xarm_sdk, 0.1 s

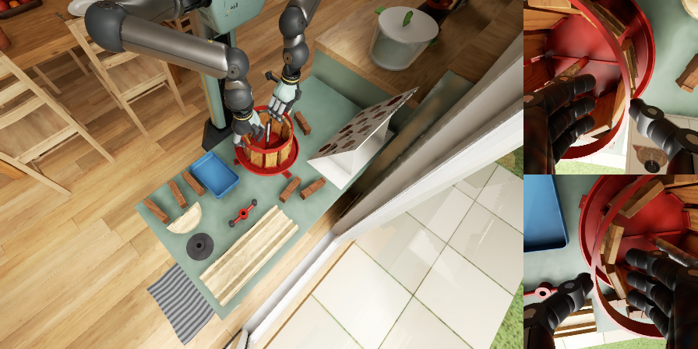R 505 -336 211, 0 12 -99, 1 99 12, 31, tips 0 -25 145, 23 23 147, 0 23 147, -23 23 146. L 507 -170 216, 0 -12 -99, 1 99 -12, 30, tips 0 25 145, 23 -23 146, 0 -23 146, -23 -23 146. Base. Camera 880 -661 912, -31 33 -89, 70 71 2
right.set_servo_cartesian([504.6, -336.4, 210.7, 172.8, -0.2, 179.5])
right.set_gripper_position(206)
right.move_thumb(0.0, -25.2, 145.0)
right.move_index(23.0, 23.0, 146.6)
right.move_middle(0.0, 23.0, 146.6)
right.move_ring(-23.0, 23.0, 146.3)
left.set_servo_cartesian([507.2, -170.4, 215.8, -172.9, 0.2, 179.7])
left.set_gripper_position(202)
left.move_thumb(0.0, 25.2, 144.8)
left.move_index(23.0, -22.9, 146.4)
left.move_middle(0.0, -22.6, 146.2)
left.move_ring(-23.0, -22.6, 146.2)
base.move(0.0, 0.0, 0.0)

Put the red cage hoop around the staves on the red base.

right.set_servo_cartesian([504.3, -329.3, 211.9, 172.4, 0.2, 179.8])
right.set_gripper_position(108)
right.move_thumb(0.0, -7.0, 138.3)
right.move_index(23.0, 23.7, 146.5)
right.move_middle(0.0, 23.4, 146.4)
right.move_ring(-23.0, 23.7, 146.4)
left.set_servo_cartesian([505.0, -175.5, 217.1, -172.1, 0.4, 179.5])
left.set_gripper_position(104)
left.move_thumb(0.0, 7.1, 138.3)
left.move_middle(0.0, -22.9, 146.2)
left.move_ring(-23.0, -22.9, 146.2)
base.move(-0.1, 0.1, 0.0)
